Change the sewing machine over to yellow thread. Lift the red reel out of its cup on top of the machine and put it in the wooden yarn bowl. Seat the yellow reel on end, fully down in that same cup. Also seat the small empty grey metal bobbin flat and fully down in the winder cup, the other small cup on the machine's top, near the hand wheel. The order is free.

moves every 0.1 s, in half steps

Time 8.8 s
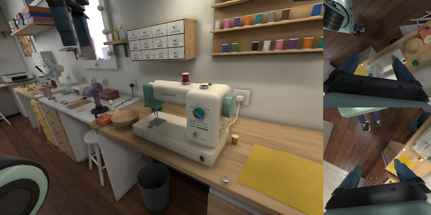C523 R531495260500600500485500599094e489473210 L451495348500600500485500599094e436463280

L500500500500500500496
R500500487 L510502506501498498500
R501500469 L525508517503494497492
R502500443 L552514532502488494500
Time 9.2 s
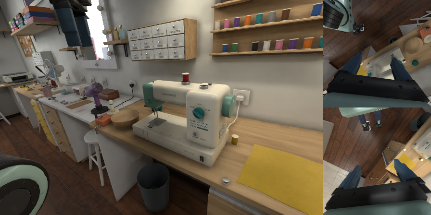C523 R531495258500600500485500599094e489473209 L453496350501600501484499599082e436463281

R503500418 L577520548505480491491
R503500399 L599526559505476488500
R503500389 L611532567506472487491
R503500386 L617532572507470485500
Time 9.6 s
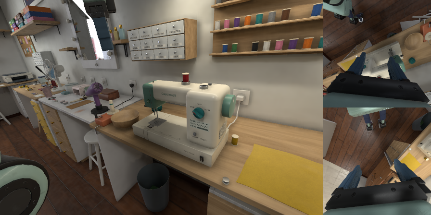C523 R532496242500600500486500599094e485470196 L469500359506600504471498596064e440463288

R502500385 L619534574509470484491
R502498385 L620532575509470484500
R502498388 L622534573509470484495
R502500391 L622534573509470484500
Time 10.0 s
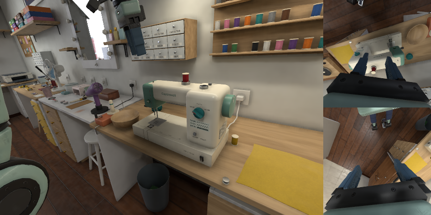C523 R532495223500600500485500599094e479468183 L488506371513599510455497589050e445465300

R503500399 L620534575510470485500
R502500415 L620534575510470485500
R501500435 L620536575507470485500
R501500459 L619540574507472485500
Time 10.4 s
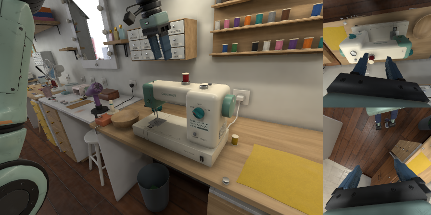C523 R533495210500600500485500599094e474468176 L507511383519597517440498580050e451470314

L614546573507472485500
L601552564509474487500
L582558552508476488500
L556556536506480490500
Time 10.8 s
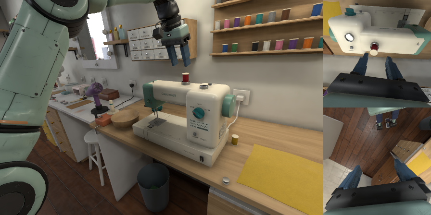C523 R533495208500600500485500599094e473468175 L523520393522595523429499570050e459479326

L533548520505486491500
L515534510
L505520504503496497500
hold
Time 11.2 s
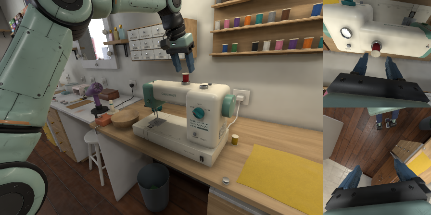C523 R533495208500600500485500599094e474468175 L526525395524593526426500567050e460480327

L500502500
hold
hold
L504506493
L505514485
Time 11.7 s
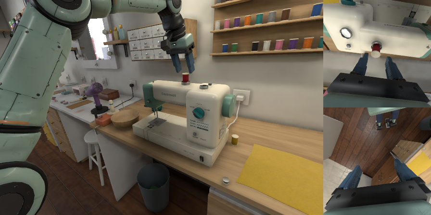C523 R533495208500600500485500599094e474468175 L526526395524593527425500567050e459480327

L505524485
L502530491
L501532496
L500528500
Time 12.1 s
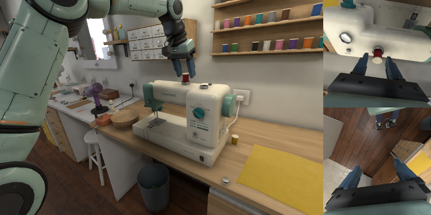C523 R533495208500600500485500599094e474468175 L527530393524593527425500567050e459479326

L500518500
hold
hold
L500500500500500500460
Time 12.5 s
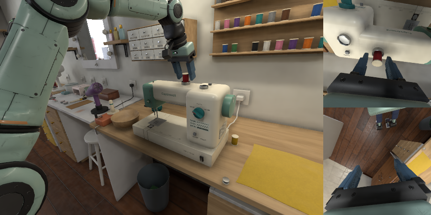C523 R533495208500600500485500599094e474468175 L527532393524593527425500567050e459479326

L500500500500500500460
L500500500500500500460
hold
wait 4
L500488500
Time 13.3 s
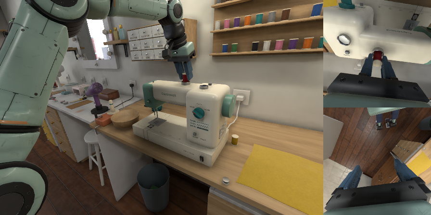C523 R533495208500600500485500599094e474468175 L527532393524593527425500567026e459479326

L499476502
L488462508500496500500
L472456518500494500500
L442456537502488501500
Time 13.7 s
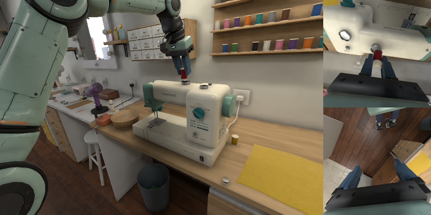C523 R533495208500600500485500599094e474468175 L524526395523593527424500565026e458479326

L417456553500486500500
L396462566500482500500
L386468573500482500500
L382480575500482500500
